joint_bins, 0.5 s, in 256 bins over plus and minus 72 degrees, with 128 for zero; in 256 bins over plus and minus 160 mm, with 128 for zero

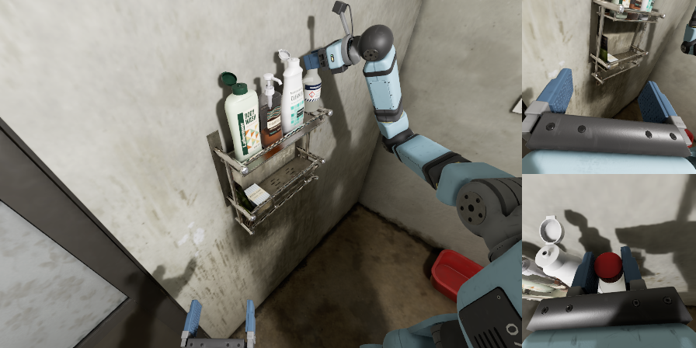R joints 0 70 58 121 45 -95 -152, 378 -706 1621, 75 -56 -35, -60 -80 0, 34. L joints 79 21 -87 91 -9 20 -92, 600 -121 1380, 1 -100 0, -100 -1 0, 94. Torso joints 547. Camera 486 16 1867, 8 -72 -69, -100 -3 -8

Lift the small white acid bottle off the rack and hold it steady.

131 131 129 145 136 115 140 65 128 128 128 128 128 128 128 255 128
